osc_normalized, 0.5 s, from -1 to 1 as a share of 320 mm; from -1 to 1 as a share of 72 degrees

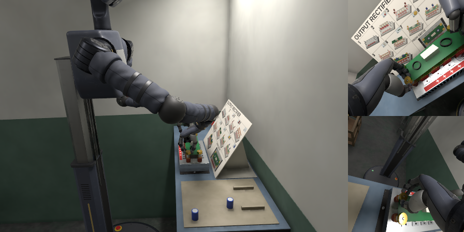R 397 -34 956, 0 -1 -100, -95 31 0, 18, tips 14 30 124, 24 63 125, 6 62 125, -10 40 62, -21 40 56. L 390 181 957, 0 1 -100, -100 5 0, 18, tips 15 -30 124, 25 -62 126, 6 -63 125, -10 -40 63, -21 -39 57. Base. Camera 369 -1039 1475, -3 95 -32, 100 2 -4

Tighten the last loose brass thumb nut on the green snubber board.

[-0.001, 0.000, -0.001, 0.000, 0.000, -0.791, 0.95, 0.003, 0.016, -0.005, -0.002, -0.008, -0.002, -0.001, -0.008, -0.002, 0.000, 0.001, -0.009, -0.002, 0.003, -0.008, -0.001, 0.004, 0.002, 0.002, 0.002, -0.763, 0.96, 0.000, -0.014, -0.004, -0.002, 0.004, -0.003, 0.000, 0.005, -0.001, 0.000, -0.001, -0.013, 0.000, -0.004, -0.007, 0.000, 0.000, 0.000]
